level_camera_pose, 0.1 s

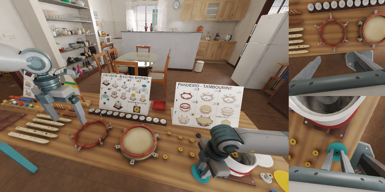R 266 565 209, 0 100 0, 1 0 -100, 26. L -337 346 331, 0 100 0, 99 0 -15, 128. Base. Camera 583, 0 55 83, 100 0 0
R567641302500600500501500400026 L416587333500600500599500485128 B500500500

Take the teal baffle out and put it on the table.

R566642302500600500501500400000
